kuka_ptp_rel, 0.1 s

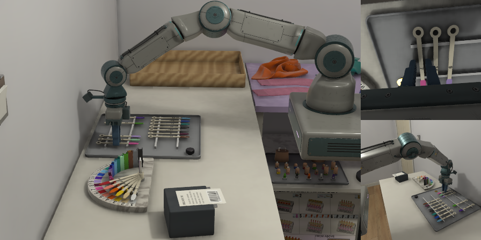R joints 10 71 31 58 -35 59 -161, 730 45 25, 0 0 -100, 2 -100 0, 17. Torso joints 534. Base. Camera 434 1792 806, 5 -93 -37, -100 -5 0

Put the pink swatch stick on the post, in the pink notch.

PTP_REL {A1 -0.03, A2 0.08, A3 0.01, A4 -0.10, A5 -0.01, A6 0.04, A7 -0.02}
GRIP(0.0)
